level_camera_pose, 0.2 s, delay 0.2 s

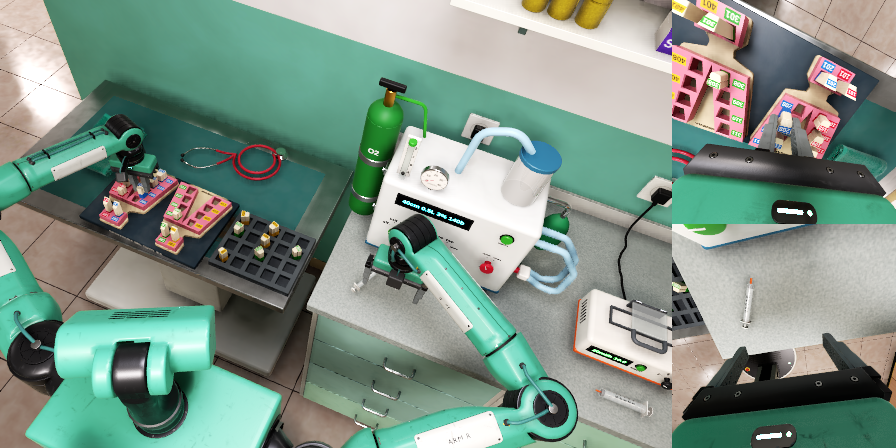R 234 991 543, 0 100 0, 93 0 -37, 110. L -425 1144 906, 1 100 -1, -99 1 16, 20. Camera 1248, 9 81 58, 99 -11 0
R559748386500600500593500463110 L394786477501600499401501516020

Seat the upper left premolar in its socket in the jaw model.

L387789478500600499403500525015
